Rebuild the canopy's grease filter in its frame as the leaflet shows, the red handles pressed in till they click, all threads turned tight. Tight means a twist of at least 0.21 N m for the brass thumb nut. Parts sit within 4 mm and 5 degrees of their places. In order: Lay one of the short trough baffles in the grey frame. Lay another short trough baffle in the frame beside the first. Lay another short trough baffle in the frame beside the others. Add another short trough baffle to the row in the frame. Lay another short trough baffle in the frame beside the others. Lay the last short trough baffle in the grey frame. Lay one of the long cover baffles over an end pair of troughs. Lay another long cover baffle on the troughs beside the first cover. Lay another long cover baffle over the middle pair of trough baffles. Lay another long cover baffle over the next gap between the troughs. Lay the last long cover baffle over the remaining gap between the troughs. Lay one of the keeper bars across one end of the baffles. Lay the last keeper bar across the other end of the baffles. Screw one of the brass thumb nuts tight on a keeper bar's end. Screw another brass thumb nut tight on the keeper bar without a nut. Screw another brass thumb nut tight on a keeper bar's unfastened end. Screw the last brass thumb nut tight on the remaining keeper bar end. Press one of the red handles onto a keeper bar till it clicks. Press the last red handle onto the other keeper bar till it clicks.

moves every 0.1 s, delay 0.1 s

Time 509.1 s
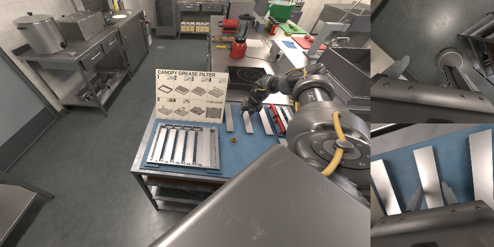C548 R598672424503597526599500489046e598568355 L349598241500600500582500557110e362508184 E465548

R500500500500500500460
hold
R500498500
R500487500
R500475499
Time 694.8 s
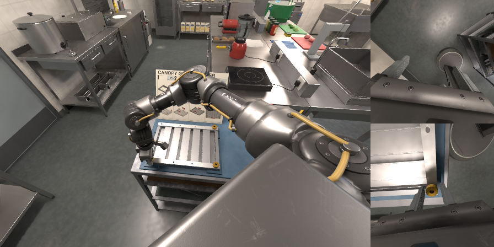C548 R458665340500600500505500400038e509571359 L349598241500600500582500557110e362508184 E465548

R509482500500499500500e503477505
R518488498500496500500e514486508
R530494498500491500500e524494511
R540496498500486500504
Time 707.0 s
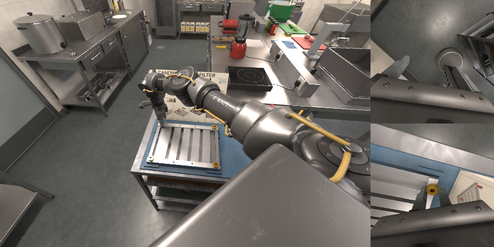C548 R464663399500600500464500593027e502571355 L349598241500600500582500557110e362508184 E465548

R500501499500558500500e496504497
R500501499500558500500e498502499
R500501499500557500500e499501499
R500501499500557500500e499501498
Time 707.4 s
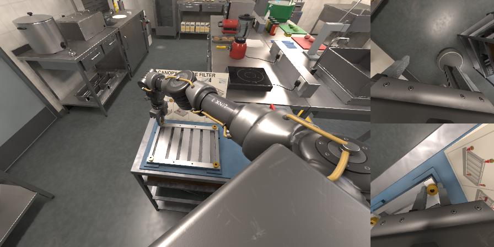C548 R464663399500600500543500590027e500573353 L349598241500600500582500557110e362508184 E465548

R500501499500557500500e501500500
R500501498500557500500e502500501
R500501498500557500500e501500500
R500501498500557500500e499501499
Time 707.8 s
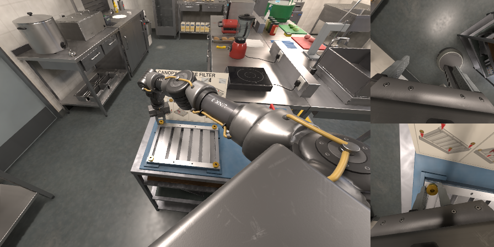C548 R464663399500600500598500521027e500573353 L349598241500600500582500557110e362508184 E465548

R500501498499557500500e499501499
R500501498499558500500e499501498
R500501498500557500500e499502499
R500501498500557500500e501501500
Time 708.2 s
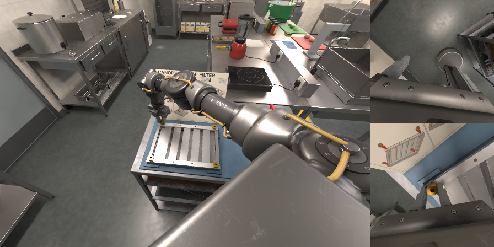C548 R464663399500600500583500444027e500573353 L349598241500600500582500557110e362508184 E465548

R499501498500558500500e501499501
R499501499500558501500e500501500
R499501499500558501500e499502499
R499501499500557500500e498501499
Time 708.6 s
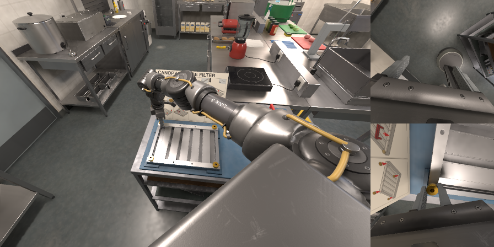C548 R464663399500600500517500401027e499573353 L349598241500600500582500557110e362508184 E465548

R499501499500557500500e501500501
R499501499500557500500e501499501
R499501499500558500500e500500499
R499501499500557500500e499501498
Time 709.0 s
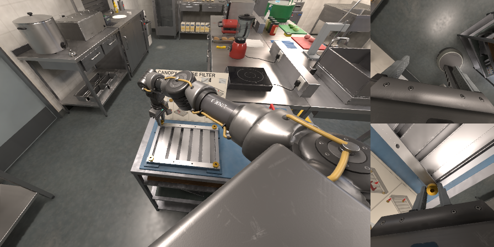C548 R464663399500600500448500414027e499573353 L349598241500600500582500557110e362508184 E465548

R500501499500557500500e498503498
R500501499500553500510
R500501499500535500509e497503497
R500501500500515500500
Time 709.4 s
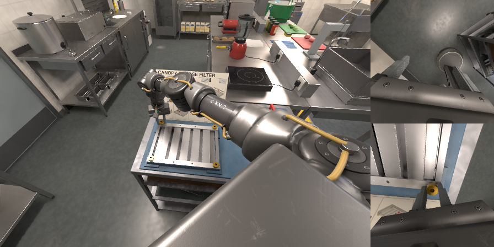C548 R464663399500600500403500477027e498574352 L349598241500600500582500557110e362508184 E465548

hold
R500500500500497500500
R500500500500477500500
R500499500500456500500
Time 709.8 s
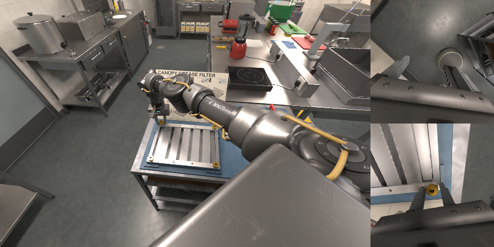C548 R464663399500600500400500498036e498574352 L349598241500600500582500557110e362508184 E465548

R500499500500444501500
R500499500500442501500
R500500500500441500500
R501500501500441500500
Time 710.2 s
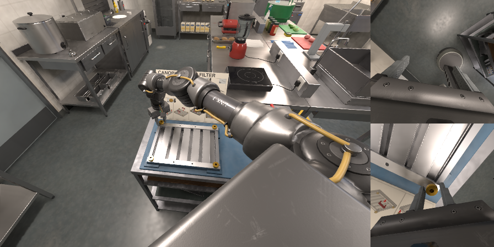C548 R464663399500600500419500441036e502571355 L349598241500600500582500557110e362508184 E465548

R500500500500441500500e502494502
R500500500500442500500e501497501
R500500500500441500500e500499500
R500500500500441500500e500499500
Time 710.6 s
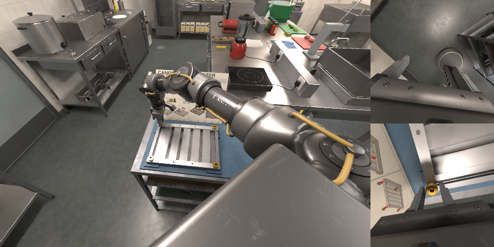C548 R464663399500600500500500400036e503568356 L349598241500600500582500557110e362508184 E465548

R500500500500441500500e500500499
R500500500500441500500e500500499
R500500500500441500500e500500500
R500500500500441500500e501500500
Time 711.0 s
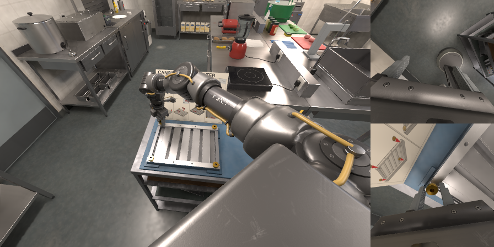C548 R464663399500600500574500433036e503568356 L349598241500600500582500557110e362508184 E465548

R500500500500441500500e501500500
R500499500500441500500e500500500
R501500500500442500500e501500500
R501500500500441500500e501500500
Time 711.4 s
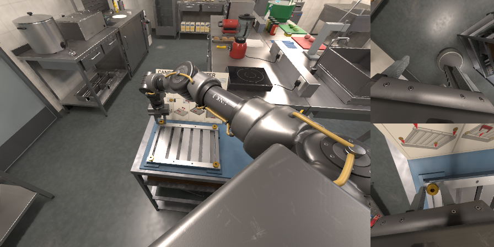C548 R464663399500600500599500510036e503567356 L349598241500600500582500557110e362508184 E465548

R501500500500440500500e501499501
R500500500500441500500e500501500
R500500500500441500500e500501500
R500500500500441500500e500500500
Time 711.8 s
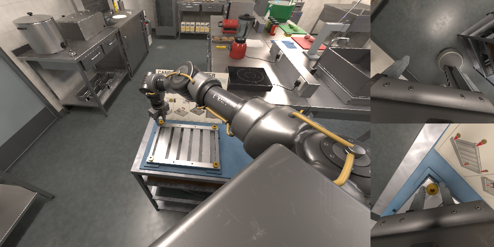C548 R464663399500600500559500581036e503567356 L349598241500600500582500557110e362508184 E465548

R500500500500441500500e501499500
R500500500499441500500e499499499
R500500500499441500500e499499499
R500499500500445500464e501497501
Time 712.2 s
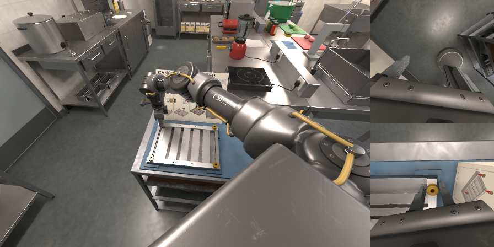C548 R464663399500600500479500598036e503567356 L349599241500600500582500557110e362508184 E465548

R500499500500464500500
R500500500500485500500
R500500499
hold
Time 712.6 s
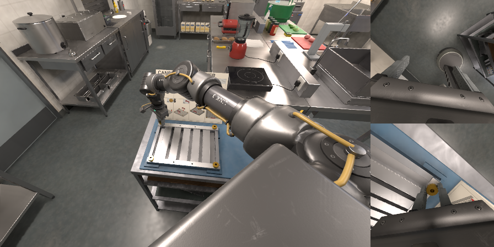C548 R464663399500600500433500574027e503567356 L349598241500600500582500557110e362508184 E465548

R500500499500500500500
hold
hold
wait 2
R500500499500523500500
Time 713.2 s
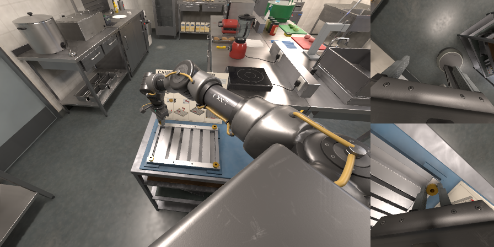C548 R464663399500600500432500573027e503566357 L349598241500600500582500557110e362508184 E465548

R500500499500546500500
R500500499500558501500
R500500499500558501500
R500500499500558500500
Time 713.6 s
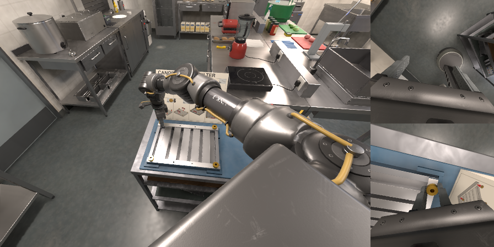C548 R464663399500600500477500597027e503569356 L349598241500600500582500557110e362508184 E465548

R500500499500558500500
R500500499500558500500e492509493
R500500499500558500500e496504497
R500500499500558500500e499501499
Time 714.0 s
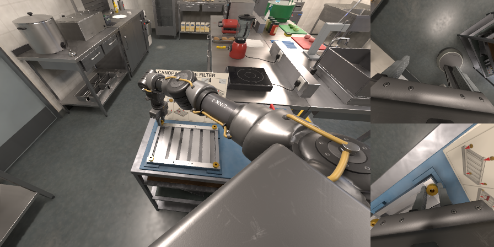C548 R464663399500600500556500583027e500573353 L349598241500600500582500557110e362508184 E465548

R500500499500558500500e499500500
R500500499500557500500e499500499
R500500499500557500500e500500500
R500500499500558500500e500500500
